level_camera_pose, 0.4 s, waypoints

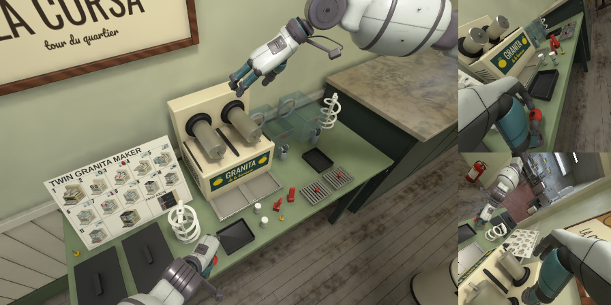R 61 383 597, -31 89 34, -83 -8 -55, 82, tips 21 7 153, 30 109 154, 6 109 154. L -82 838 238, 1 100 3, -26 3 -97, 14, tips 25 -33 134, 26 -81 135, 8 -55 79. Base. Camera 869, -2 75 66, 100 2 0
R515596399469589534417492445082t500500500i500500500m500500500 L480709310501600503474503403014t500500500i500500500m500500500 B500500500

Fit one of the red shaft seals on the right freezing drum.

R515596399469589534417492445083 L490698325483595527468521408000t500497498i501506497m500499500
